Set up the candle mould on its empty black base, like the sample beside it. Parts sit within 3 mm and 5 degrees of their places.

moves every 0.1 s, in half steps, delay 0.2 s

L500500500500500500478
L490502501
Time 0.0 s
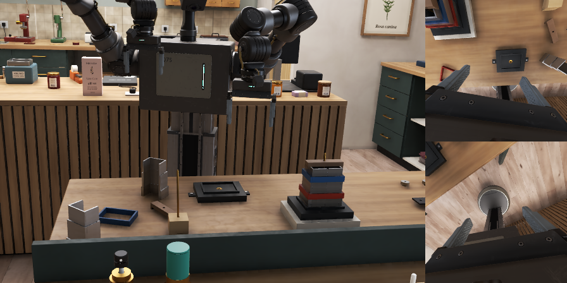C518 R441575671500600500401500513110e377502679 L530597590500600500401500513110e566519641

L471506503
L444514503500504500500
L417520503500506500500
R498500501 L394524504500510500500
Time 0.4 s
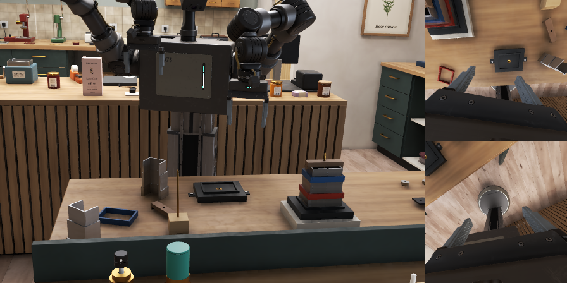C518 R442575671500600500401500513110e377502679 L526598590500600500401500513088e565519640

L380528506500514500500e411512478
L372530507500518500500e400514481
L370530507500518500500e393520485
L370530507500516500500e390526490
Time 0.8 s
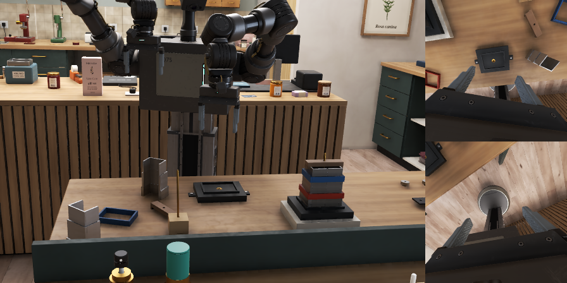C518 R442575671500600500401500513110e377502679 L504604591500600500402500522088e550522635

L372530507498516501500e386528498
L380532506499516503500e392532502
L395536506501514502500e401536506
L417540503500510500500
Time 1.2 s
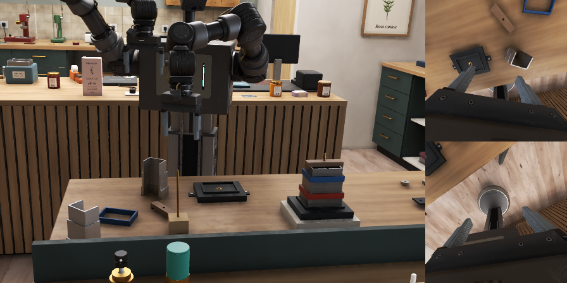C518 R441575671500600500401500513110e377502679 L476610592501600500406501533088e526527633

L442544503
L469538501
L487530500
L500520500
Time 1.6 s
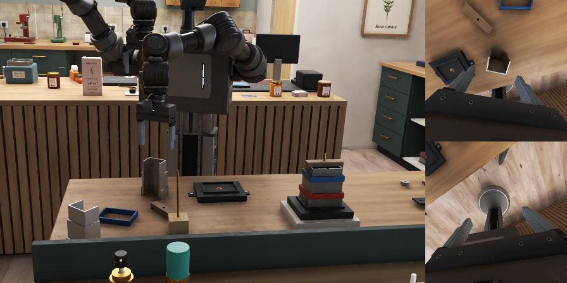C518 R441575671500600500401500513110e377502679 L460619593501600500408501539088e508535634

L502510499
L500504500
hold
hold
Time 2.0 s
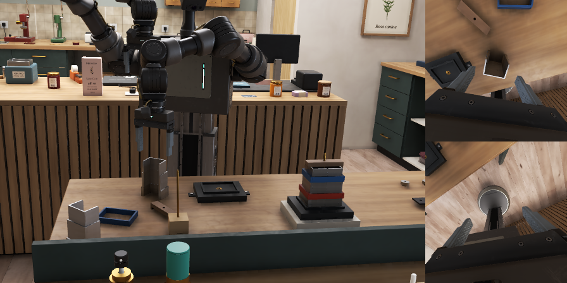C518 R442575671500600500401500513110e377502679 L460622593500600500408500539088e507538633

hold
L502502499
L503514501
L503530501e513526488
L501542502
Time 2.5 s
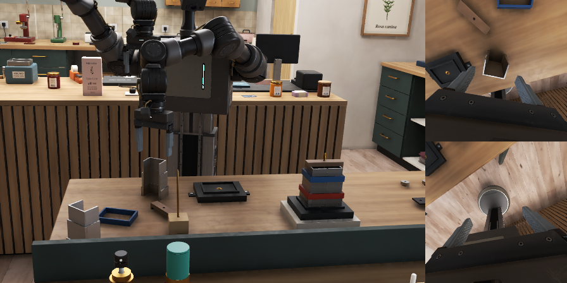C518 R441575671500600500401500513110e377502679 L460623593500600500408500539088e507539633

L502548499
L500538500
L501526502498500501478
L501514502
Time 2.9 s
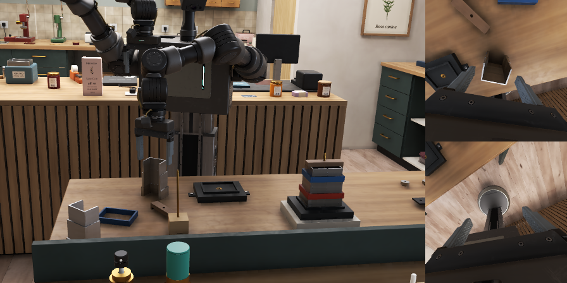C518 R441575671500600500401500513110e377502679 L460631593500600500408500539088e508545630

L501510502
hold
hold
L499500498500500500484
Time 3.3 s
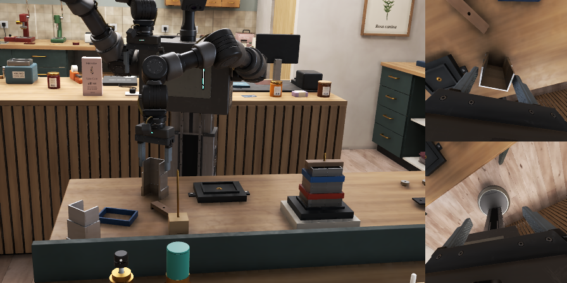C518 R441575671500600500401500513110e377502679 L460635593500600499408500539069e509547629

hold
hold
hold
L500500500500500500492
